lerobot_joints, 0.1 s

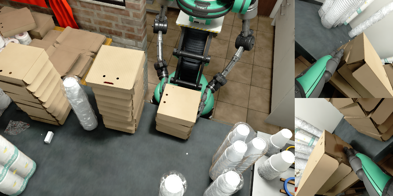R joints 5 6 -18 92 37 -27 72, 534 -12 99, 37 92 -15, 83 -40 -40, 30, tips 56 104 74, 27 144 96, 4 154 101, -18 146 96, -40 123 85. L joints 5 18 -19 93 47 -24 74, 534 69 97, 38 -91 -15, -82 -41 41, 29, tips 56 -104 74, 27 -143 97, 4 -153 102, -18 -145 98, -40 -123 85. Torso joints 318. Base. Camera 1266 87 1192, -52 -19 -83, -32 95 -2
{"right_j1.pos": 5.5, "right_j2.pos": 6.5, "right_j3.pos": -17.9, "right_j4.pos": 91.5, "right_j5.pos": 36.6, "right_j6.pos": -27.2, "right_j7.pos": 71.9, "right_grip.pos": 31, "right_thumb_x.pos": 55.8, "right_thumb_y.pos": 104.0, "right_thumb_z.pos": 74.1, "right_index_x.pos": 26.6, "right_index_y.pos": 144.1, "right_index_z.pos": 96.3, "right_middle_x.pos": 4.4, "right_middle_y.pos": 154.2, "right_middle_z.pos": 101.1, "right_ring_x.pos": -18.0, "right_ring_y.pos": 146.2, "right_ring_z.pos": 96.3, "right_little_x.pos": -39.9, "right_little_y.pos": 122.7, "right_little_z.pos": 85.3, "left_j1.pos": 5.4, "left_j2.pos": 18.1, "left_j3.pos": -18.8, "left_j4.pos": 93.1, "left_j5.pos": 46.6, "left_j6.pos": -24.4, "left_j7.pos": 73.9, "left_grip.pos": 30, "left_thumb_x.pos": 55.6, "left_thumb_y.pos": -104.0, "left_thumb_z.pos": 74.2, "left_index_x.pos": 26.5, "left_index_y.pos": -143.1, "left_index_z.pos": 96.6, "left_middle_x.pos": 4.4, "left_middle_y.pos": -153.0, "left_middle_z.pos": 102.3, "left_ring_x.pos": -17.6, "left_ring_y.pos": -144.6, "left_ring_z.pos": 97.7, "left_little_x.pos": -39.8, "left_little_y.pos": -122.6, "left_little_z.pos": 85.2, "t1.pos": 318.2, "forward.pos": 0.0, "left.pos": 0.0, "turn_left.pos": 0.0}

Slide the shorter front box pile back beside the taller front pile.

{"right_j1.pos": 7.6, "right_j2.pos": 8.9, "right_j3.pos": -19.5, "right_j4.pos": 89.8, "right_j5.pos": 42.0, "right_j6.pos": -26.6, "right_j7.pos": 70.2, "right_grip.pos": 15, "right_thumb_x.pos": 55.8, "right_thumb_y.pos": 104.0, "right_thumb_z.pos": 74.1, "right_index_x.pos": 25.8, "right_index_y.pos": 141.4, "right_index_z.pos": 99.5, "right_middle_x.pos": 4.5, "right_middle_y.pos": 142.9, "right_middle_z.pos": 112.4, "right_ring_x.pos": -17.4, "right_ring_y.pos": 144.9, "right_ring_z.pos": 97.7, "right_little_x.pos": -39.9, "right_little_y.pos": 122.6, "right_little_z.pos": 85.4, "left_j1.pos": 7.7, "left_j2.pos": 18.0, "left_j3.pos": -20.9, "left_j4.pos": 91.2, "left_j5.pos": 49.4, "left_j6.pos": -23.8, "left_j7.pos": 72.4, "left_grip.pos": 15, "left_thumb_x.pos": 55.8, "left_thumb_y.pos": -104.0, "left_thumb_z.pos": 74.2, "left_index_x.pos": 26.5, "left_index_y.pos": -140.1, "left_index_z.pos": 97.6, "left_middle_x.pos": 6.2, "left_middle_y.pos": -147.2, "left_middle_z.pos": 108.2, "left_ring_x.pos": -16.6, "left_ring_y.pos": -140.9, "left_ring_z.pos": 101.5, "left_little_x.pos": -39.8, "left_little_y.pos": -122.9, "left_little_z.pos": 86.0, "t1.pos": 318.3, "forward.pos": 0.0, "left.pos": -0.1, "turn_left.pos": 0.0}
